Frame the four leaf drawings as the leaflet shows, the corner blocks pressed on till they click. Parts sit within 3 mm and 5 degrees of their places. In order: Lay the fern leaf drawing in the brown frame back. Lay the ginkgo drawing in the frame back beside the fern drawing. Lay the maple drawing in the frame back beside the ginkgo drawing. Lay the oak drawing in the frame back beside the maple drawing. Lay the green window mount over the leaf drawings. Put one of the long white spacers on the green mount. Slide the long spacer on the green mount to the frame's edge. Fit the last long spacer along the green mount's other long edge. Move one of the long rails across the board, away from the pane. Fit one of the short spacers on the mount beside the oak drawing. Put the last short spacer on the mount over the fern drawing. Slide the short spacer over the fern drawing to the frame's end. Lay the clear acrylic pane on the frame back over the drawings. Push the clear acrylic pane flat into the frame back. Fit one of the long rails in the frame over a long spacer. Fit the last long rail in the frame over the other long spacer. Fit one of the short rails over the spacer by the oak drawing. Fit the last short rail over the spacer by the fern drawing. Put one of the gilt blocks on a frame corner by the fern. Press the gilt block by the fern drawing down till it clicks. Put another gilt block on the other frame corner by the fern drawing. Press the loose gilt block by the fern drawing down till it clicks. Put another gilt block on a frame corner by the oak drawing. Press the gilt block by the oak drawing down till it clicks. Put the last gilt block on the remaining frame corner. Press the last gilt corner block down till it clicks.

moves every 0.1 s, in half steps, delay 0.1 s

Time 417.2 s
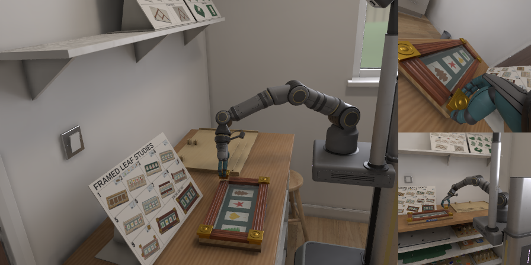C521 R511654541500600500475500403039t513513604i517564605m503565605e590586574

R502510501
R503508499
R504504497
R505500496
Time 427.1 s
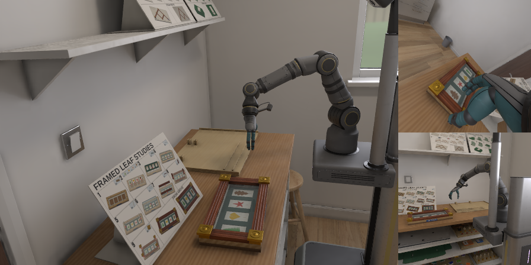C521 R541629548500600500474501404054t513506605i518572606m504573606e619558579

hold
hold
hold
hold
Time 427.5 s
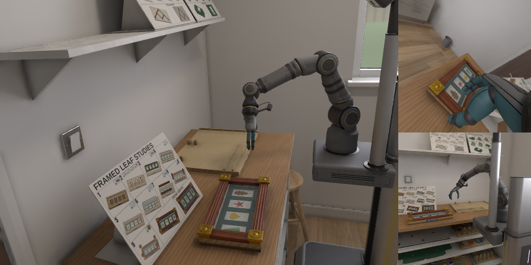C521 R541629548500600500474501404054t513506605i518572606m504573606e619558579

done
